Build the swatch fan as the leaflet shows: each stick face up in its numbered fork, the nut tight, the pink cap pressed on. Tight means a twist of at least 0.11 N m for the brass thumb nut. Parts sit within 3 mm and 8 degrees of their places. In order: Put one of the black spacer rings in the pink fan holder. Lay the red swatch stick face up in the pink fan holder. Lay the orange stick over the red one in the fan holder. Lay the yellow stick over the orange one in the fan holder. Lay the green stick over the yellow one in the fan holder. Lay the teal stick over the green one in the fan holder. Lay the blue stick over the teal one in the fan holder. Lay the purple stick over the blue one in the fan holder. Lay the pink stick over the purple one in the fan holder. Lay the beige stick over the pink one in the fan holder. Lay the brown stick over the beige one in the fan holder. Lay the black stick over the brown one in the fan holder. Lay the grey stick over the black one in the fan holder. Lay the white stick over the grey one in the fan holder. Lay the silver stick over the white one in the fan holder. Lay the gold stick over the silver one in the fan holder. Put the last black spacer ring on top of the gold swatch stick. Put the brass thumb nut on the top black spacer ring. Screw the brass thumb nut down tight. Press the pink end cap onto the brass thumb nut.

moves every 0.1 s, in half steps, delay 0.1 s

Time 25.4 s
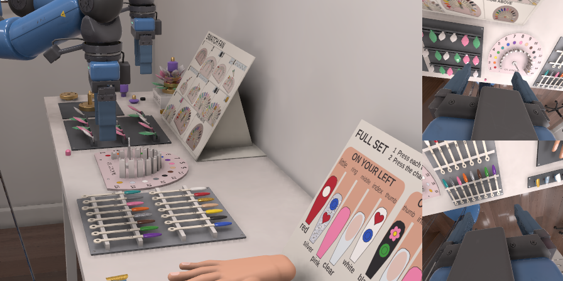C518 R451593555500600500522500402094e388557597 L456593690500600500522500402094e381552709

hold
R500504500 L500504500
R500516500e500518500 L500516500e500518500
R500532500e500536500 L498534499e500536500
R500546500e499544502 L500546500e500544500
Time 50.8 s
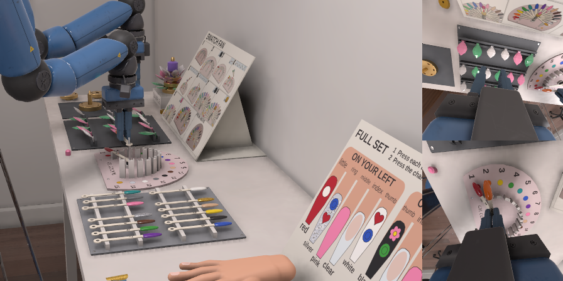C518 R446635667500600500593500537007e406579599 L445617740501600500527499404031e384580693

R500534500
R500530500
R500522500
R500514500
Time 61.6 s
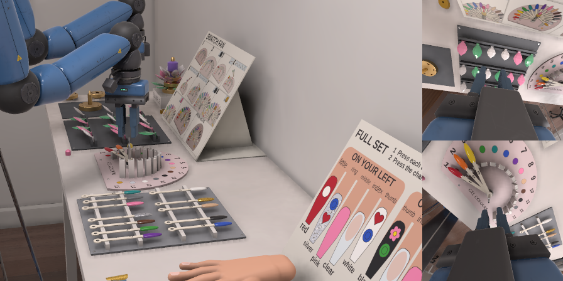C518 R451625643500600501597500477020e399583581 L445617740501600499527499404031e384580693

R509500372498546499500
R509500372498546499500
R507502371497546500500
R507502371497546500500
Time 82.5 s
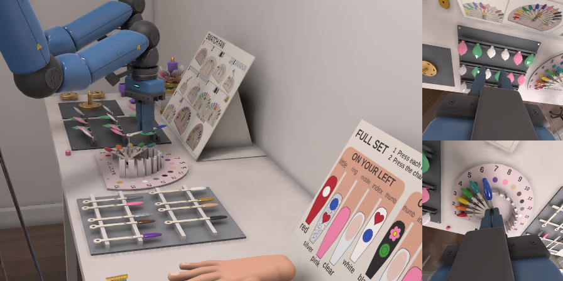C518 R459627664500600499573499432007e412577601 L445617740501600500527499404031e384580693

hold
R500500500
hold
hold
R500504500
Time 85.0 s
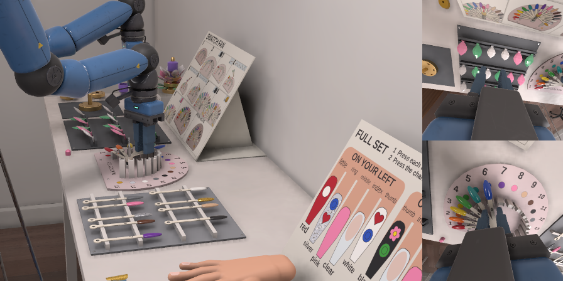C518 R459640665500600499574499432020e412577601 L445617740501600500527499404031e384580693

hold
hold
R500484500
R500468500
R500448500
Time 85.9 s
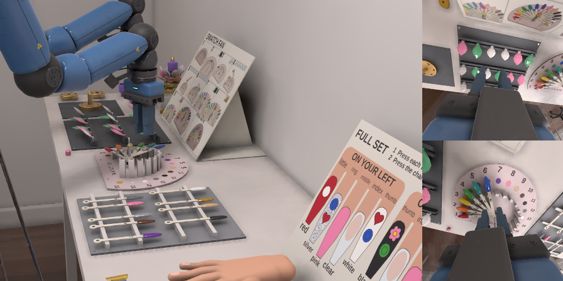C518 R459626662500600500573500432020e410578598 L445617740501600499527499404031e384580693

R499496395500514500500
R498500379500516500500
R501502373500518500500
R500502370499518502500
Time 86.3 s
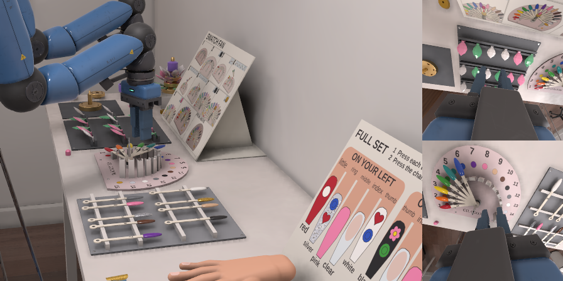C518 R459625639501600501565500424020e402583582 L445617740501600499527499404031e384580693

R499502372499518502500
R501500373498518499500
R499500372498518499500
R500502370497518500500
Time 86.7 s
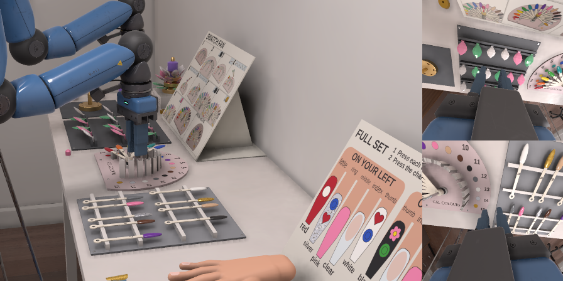C518 R459625611500600501554501416020e390584571 L445617740501600499527499404031e384580693

R500502370497518500500
R499502372497518500500
R499502372497518500500
R502510372498518499500
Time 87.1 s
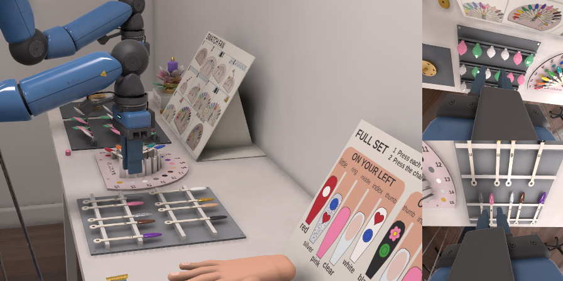C518 R459625583500600501542501409020e382584570 L445617740501600500527499404031e384580693

R501522373498518499500
R499538385497516500500
R501546402497514500500
R502544430497510500500
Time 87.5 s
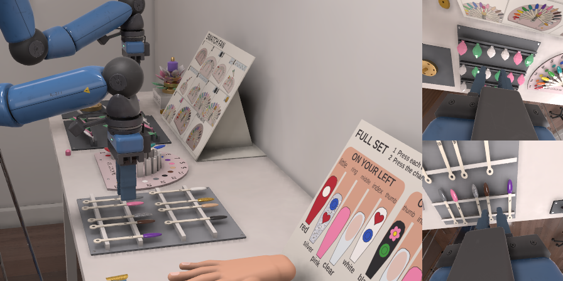C518 R459631558500600501530501405020e382584573 L445617740501600499527499404031e384580693

R502534458
R502520481497502500500
R499508494
hold
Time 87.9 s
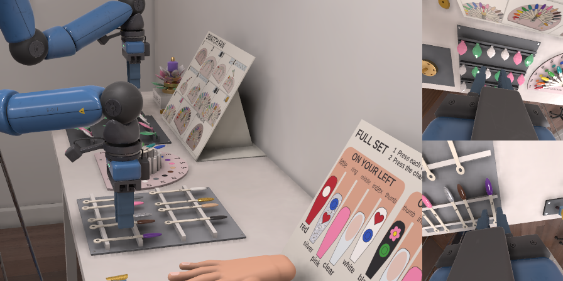C518 R459637550500600500527500404020e384584573 L445617740501600500527499404031e384580693

hold
hold
R501514498
R500528500
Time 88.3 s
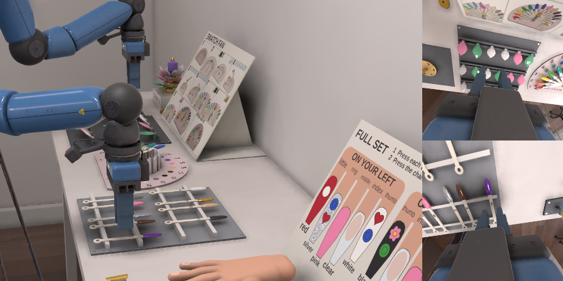C518 R459638550500600500527500404020e383584573 L445617740501600500527499404031e384580693

R500530500
R500526500500500500480
R500516500
R500506500
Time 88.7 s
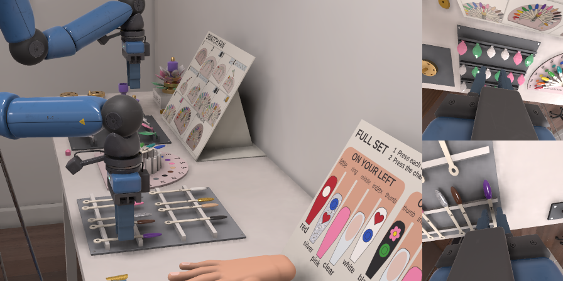C518 R459644550499600500527500404020e383584573 L445617740501600500527499404031e384580693

R500502500
hold
hold
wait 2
R500486500
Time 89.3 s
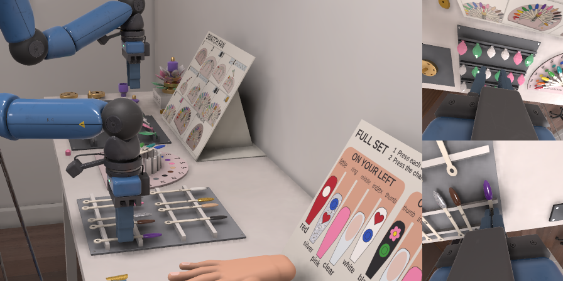C518 R460644550500600500527500404007e383584573 L445617740501600500527499404031e384580693

R499468502
R500442503
R500424510
R500426533500498500500
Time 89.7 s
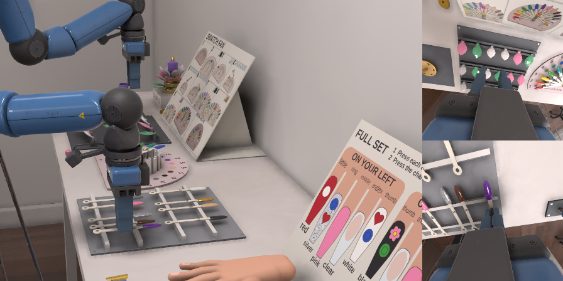C518 R460635550500600500527500404007e383584573 L445617740501600500527499404031e384580693

R502442562500494500500
R501466595500492500500
R502486616502492501500
R502496626502492501500
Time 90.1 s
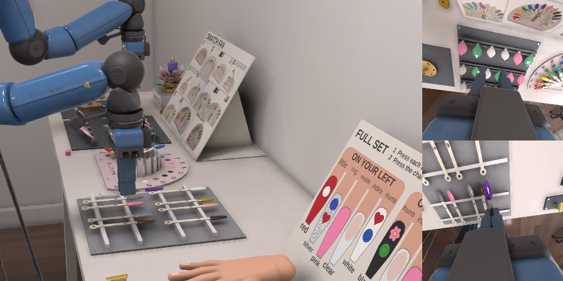C518 R460624566500600499531499405007e382584571 L445617740501600500527499404031e384580693

R503500629503490500500
R503502629503490500500
R503500629503492500500
R503500629503492500500
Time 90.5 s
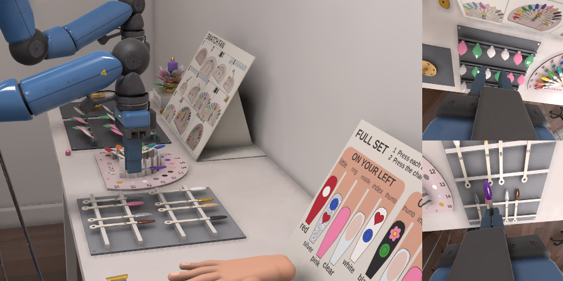C518 R460624594500600499537499407007e388584570 L445617740501600500527499404031e384580693

R503500629502490501500
R503500629502490501500
R503500629503492500500
R503500629503492500500
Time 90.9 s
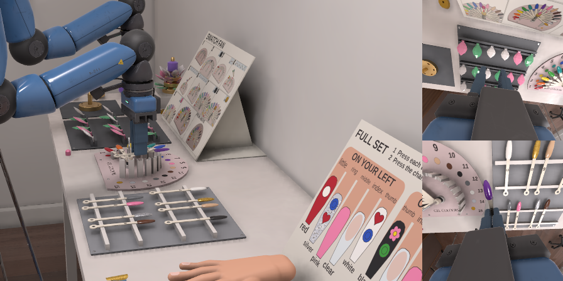C518 R461624622500600499544499410007e399583578 L445617740501600500527500404031e384580693

R503500629502490501500
R503502625502490501500
R502506616503492500500
R501508595503494500500
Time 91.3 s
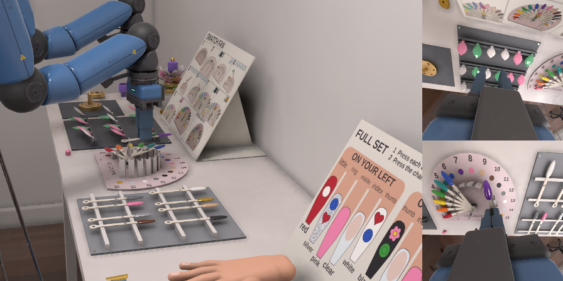C518 R461625649500600499550499413007e409579593 L445617740501600500527499404031e384580693

R501508567
R500506538500496500500
R500504516
hold
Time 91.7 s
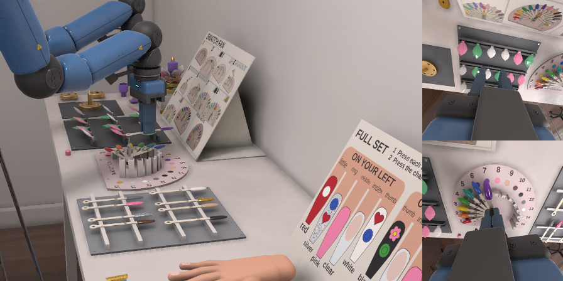C518 R461626662500600499552499415007e412577600 L445617740501600500527499404031e384580693

R500500500
hold
hold
R500504500
R498508499
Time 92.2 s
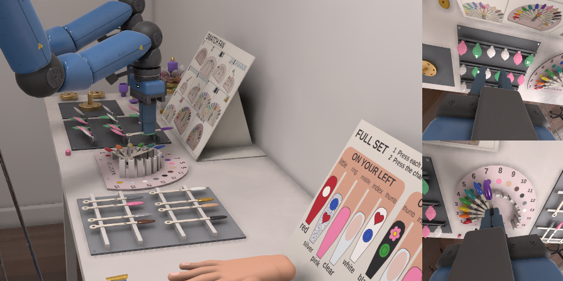C518 R461627662500600499552499415007e412577600 L445617740501600500527499404031e384580693

R498518499
R500528500
R500534500
R500534500
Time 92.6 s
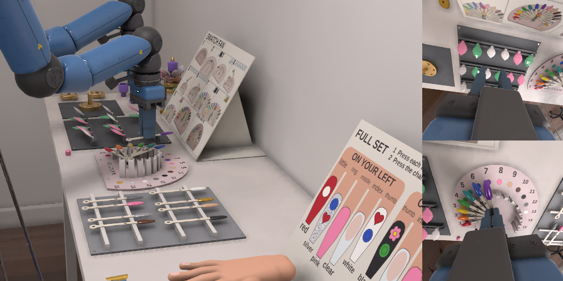C518 R461632662500600499552499415007e412577600 L445617740501600500527499404031e384580693

R500534500
R500530500
R500520500
R500512500501500498513
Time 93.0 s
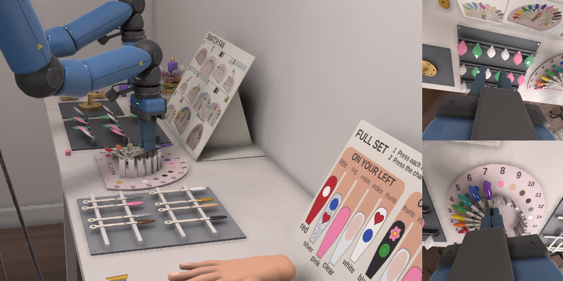C518 R461639662500600499552499415007e412577600 L445617740501600500527499404031e384580693

hold
hold
hold
hold
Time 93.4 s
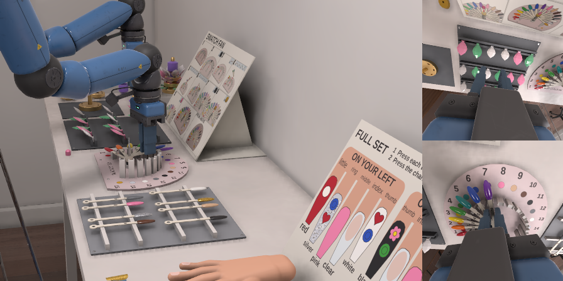C518 R461640662501600500552499415019e412577599 L445617740501600500527499404031e384580693

hold
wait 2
R500486500
R500470500
R498448499
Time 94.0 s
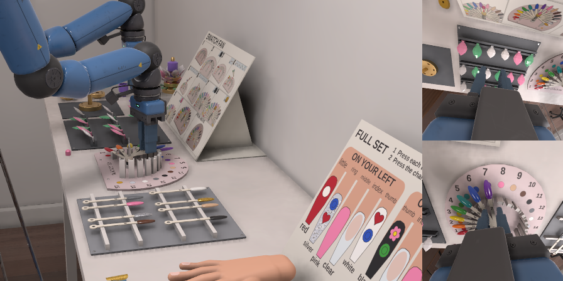C518 R461637662501600500552500415020e412577599 L445617740501600500527499404031e384580693

R498436496
R496448482500502500500
R493468461499506502500
R486486428499508502500
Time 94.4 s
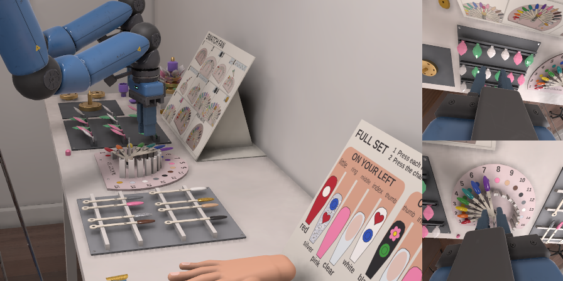C518 R460626658500600500551500414020e410578597 L445617740501600499527499404031e384580693

R481496398500510500500
R477502380500512500500
R477502375500514500500
R475502373499514502500
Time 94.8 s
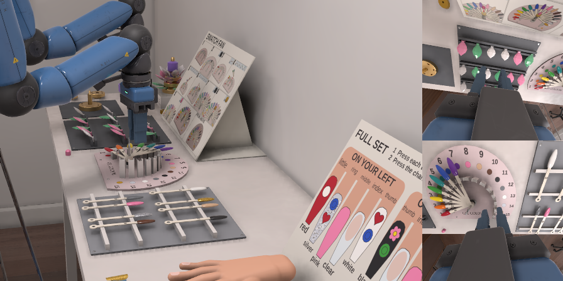C518 R456625634501600501543500410020e399583580 L445617740501600499527499404031e384580693

R475502373499514502500
R477508375498514499500
R475516376498514499500
R478532383497512500500
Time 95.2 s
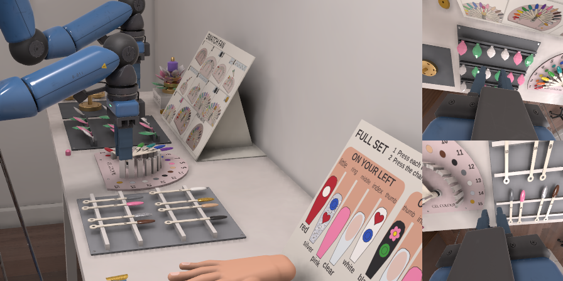C518 R451627606500600501533501406020e383584567 L445617740501600499527499404031e384580693

R480546396497510500500
R485546422498508499500
R490538451498506499500
R496526476
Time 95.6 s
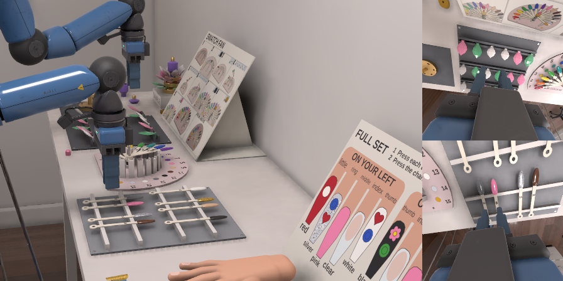C518 R448636589500600501527500404020e371582566 L445617740501600500527499404031e384580693

R499514492
hold
hold
hold
R498514499
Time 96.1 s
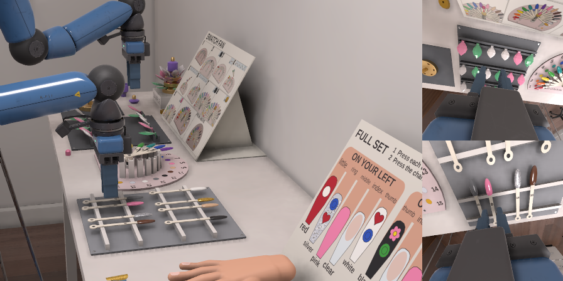C518 R448637588501600500527500404020e371582566 L445617740501600500527499404031e384580693

R498528499
R500530500
R500526500500500500480
R500516500
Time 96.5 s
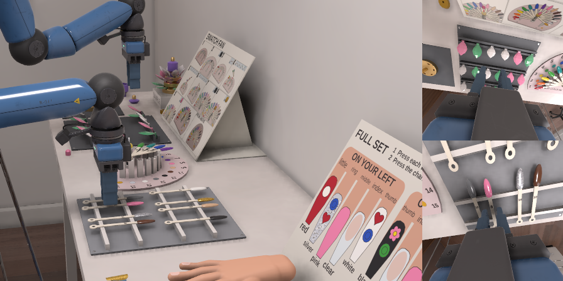C518 R447643588500600500527500404020e371582566 L445617740501600500527499404031e384580693

R500506500
hold
hold
hold
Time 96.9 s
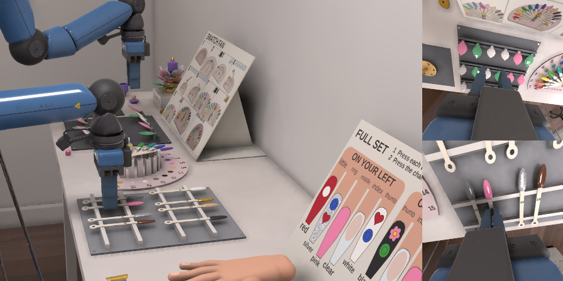C518 R447644588500600500527500404007e371582566 L445617740501600500527499404031e384580693

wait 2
R500486500
R500468500
R502444501
R501426508
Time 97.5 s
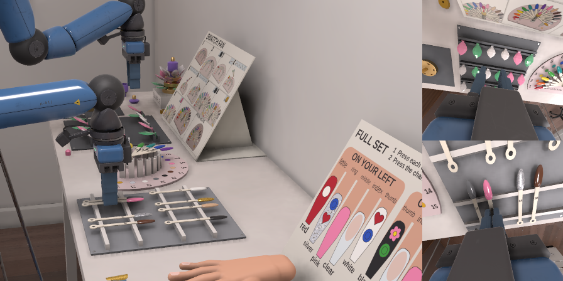C518 R447640588501600500527500404007e371582566 L445617740501600500527499404031e384580693

R507426533
R513440561
R521464593
R526486615
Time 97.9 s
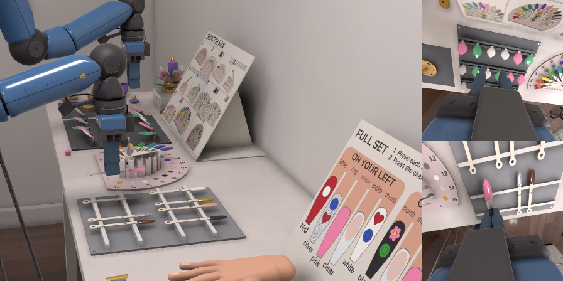C518 R449625597501600499527499404007e380583566 L445617740501600500527499404031e384580693

R526496625
R527498628
R527500628
R526500625
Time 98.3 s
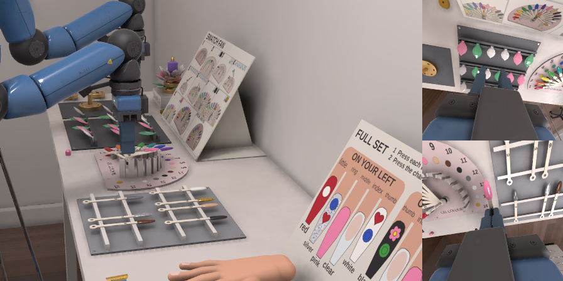C518 R455624624500600499527499404007e397584577 L445617740501600500527500404031e384580693

R526502622
R525504617
R522506599
R516508576
